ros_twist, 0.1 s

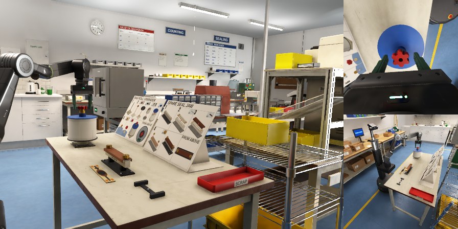R 555 340 212, 0 0 -100, -100 -3 0, 72. Base. Camera 153 -1117 350, 56 82 -11, 83 -56 3

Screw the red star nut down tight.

twist: {linear: {x: -0.035, y: -0.029, z: 0.117}, angular: {x: 0.07, y: -0.10, z: -0.06}}
gripper: {position: 0.072}
cmd_vel: {linear: {x: 0.000, y: 0.000}, angular: {z: 0.00}}
